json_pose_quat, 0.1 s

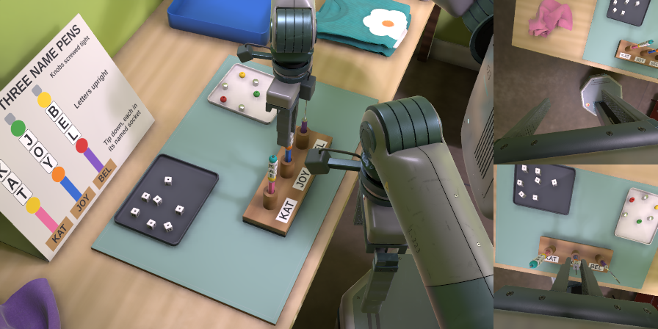R 464 -95 151, 0 0 -100, -34 -94 0, 24. L 364 300 332, 0 0 -100, 0 -100 0, 128. Base. Camera 513 771 1098, 2 -64 -77, -100 -3 0
{"right": {"position": [0.464, -0.095, 0.151], "rotation": [0.000, 0.985, -0.171, -0.001], "gripper": 0.024}, "left": {"position": [0.364, 0.300, 0.332], "rotation": [0.001, 1.000, 0.001, -0.001], "gripper": 0.128}, "base": [0.000, 0.000, 0.000]}

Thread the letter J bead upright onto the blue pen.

{"right": {"position": [0.480, -0.096, 0.153], "rotation": [0.001, 0.985, -0.171, -0.001], "gripper": 0.029}}
